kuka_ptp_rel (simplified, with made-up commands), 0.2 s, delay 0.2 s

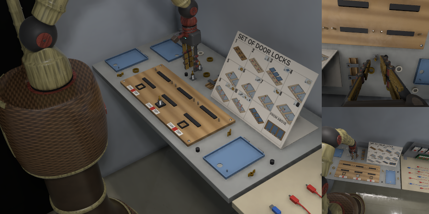R joints -14 38 29 80 0 32 -6, 635 147 895, 0 0 -100, -34 94 0, 32. Torso joints 349. Base. Camera 86 -1443 1959, 19 77 -61, 95 -31 -10

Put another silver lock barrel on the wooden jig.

PTP_REL {A1 0.01, A2 0.46, A3 0.09, A4 -0.29, A5 0.00, A6 -0.25, A7 -0.01}
